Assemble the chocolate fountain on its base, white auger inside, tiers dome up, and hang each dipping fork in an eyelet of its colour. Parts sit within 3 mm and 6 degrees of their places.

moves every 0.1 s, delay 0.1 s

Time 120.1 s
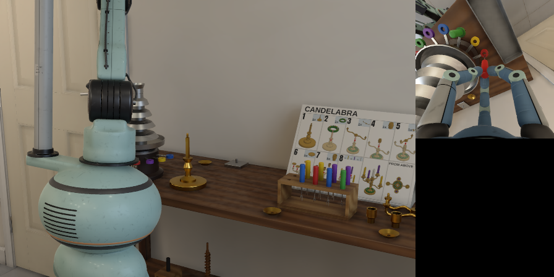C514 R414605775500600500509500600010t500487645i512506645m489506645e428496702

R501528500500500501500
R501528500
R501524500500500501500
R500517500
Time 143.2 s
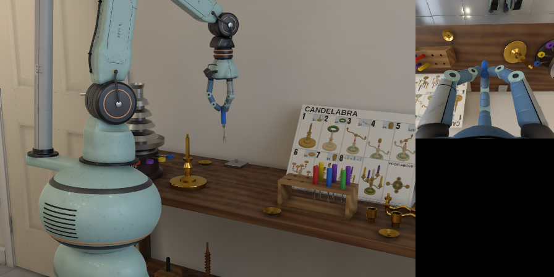C514 R513581689501600500453501588009t500486646i511508646m490506645e444476655

R451494523500495501500
R450495524500494501500
R451496523501494502500
R451497524501495502500
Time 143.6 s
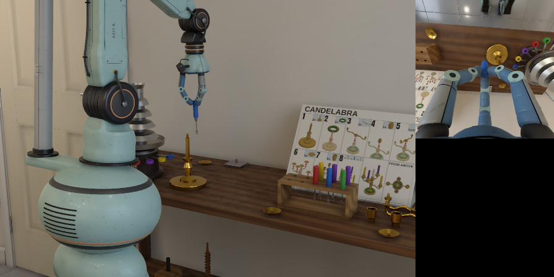C514 R488578700501600500445501583009t500486646i511508646m490506645e434475647

R451497525500495501500
R451498525500494501500
R451500525501495501500
R451501525501495501500
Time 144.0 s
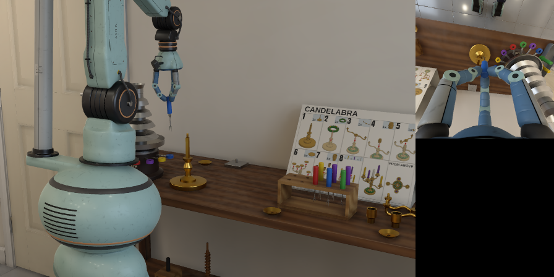C514 R467577711501600500438501579009t500486646i511508646m490506645e433475641

R451502525500495501500
R451504526500495501500
R451506527500495501500
R452508527501495501500
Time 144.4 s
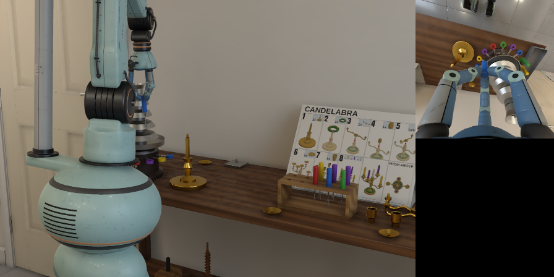C514 R445578721501600500433501574009t500486646i511508646m490506645e437475644

R452511527501495502500t499515492i483487488m514493492
R453515526500496502500
R455519526500496501500
R459527524501496501500
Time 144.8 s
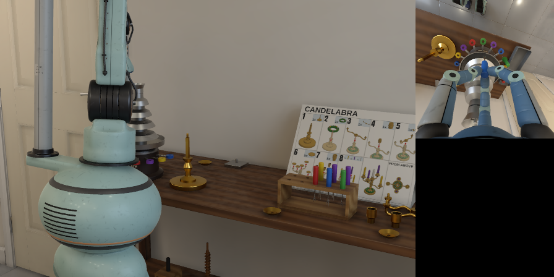C514 R425583733501600500428501569009t500486646i511508646m490506645e437476657

R464534521501496501500
R475536515
R485534510500498501500
R493524505
